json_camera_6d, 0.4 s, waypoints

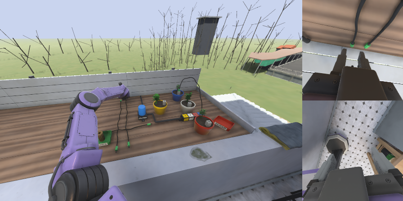R 553 202 9, 0 84 54, 75 36 -56, 94. L -246 -27 946, -16 22 96, -97 12 -19, 32. Base. Head 41 33. Camera 549, 0 -84 -54
{"right": {"position": [0.553, 0.202, 0.009], "rotation": [0.662, -0.408, 0.629, 0.750, 0.360, -0.556], "gripper": 0.094}, "left": {"position": [-0.246, -0.027, 0.946], "rotation": [0.160, 0.968, -0.194, -0.974, 0.123, -0.191], "gripper": 0.032}, "base": [0.000, 0.000, 0.000], "head": [0.724, 0.575]}

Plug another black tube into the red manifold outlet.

{"right": {"position": [0.554, 0.202, 0.010], "rotation": [0.662, -0.407, 0.629, 0.750, 0.360, -0.556], "gripper": 0.094}, "left": {"position": [-0.251, -0.012, 0.996], "rotation": [0.172, 0.966, -0.191, -0.970, 0.132, -0.205], "gripper": 0.032}, "base": [0.000, 0.000, 0.000], "head": [0.721, 0.575]}
